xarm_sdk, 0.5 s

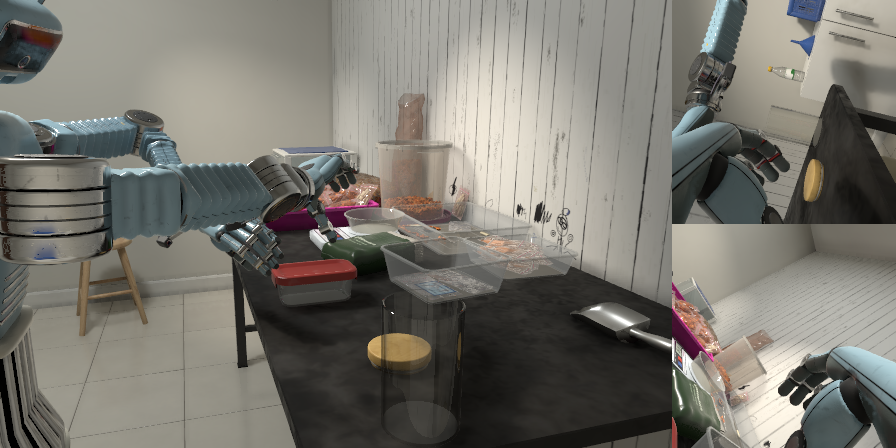R 647 -70 220, 55 27 -79, 35 79 50, 108, tips 16 24 126, 25 156 127, 7 156 127, -11 156 122, -27 155 103. L 516 7 105, 64 -9 -76, -17 95 -25, 108, tips 16 -22 126, 25 -156 127, 7 -155 127, -12 -156 122, -27 -156 103. Camera 400 -959 406, 26 94 -23, 96 -27 -1
right.set_servo_cartesian([647.0, -70.3, 219.8, 147.5, 20.0, 144.1])
right.set_gripper_position(850)
right.move_thumb(16.2, 23.8, 126.5)
right.move_index(25.1, 155.7, 127.1)
right.move_middle(6.5, 155.6, 126.8)
right.move_ring(-11.1, 155.9, 122.1)
right.move_little(-27.5, 155.3, 103.2)
left.set_servo_cartesian([515.8, 7.5, 104.6, -161.9, 36.6, -158.9])
left.set_gripper_position(850)
left.move_thumb(16.3, -22.3, 126.3)
left.move_index(25.3, -155.5, 126.8)
left.move_middle(6.7, -155.4, 127.4)
left.move_ring(-11.7, -156.5, 121.9)
left.move_little(-27.4, -156.1, 102.7)

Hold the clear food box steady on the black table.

right.set_servo_cartesian([660.1, 9.9, 205.0, 161.7, 30.8, 162.5])
right.set_gripper_position(846)
right.move_thumb(15.9, 22.6, 126.1)
right.move_index(25.1, 155.5, 127.2)
right.move_middle(6.5, 156.2, 126.7)
right.move_ring(-11.0, 155.7, 122.0)
right.move_little(-27.4, 155.3, 103.2)
left.set_servo_cartesian([521.2, 44.0, 82.9, -168.8, 46.9, -173.1])
left.move_thumb(16.3, -21.5, 126.5)
left.move_index(25.4, -155.3, 126.9)
left.move_middle(6.6, -156.2, 126.8)
left.move_ring(-11.6, -156.8, 121.7)
left.move_little(-27.3, -156.3, 102.6)
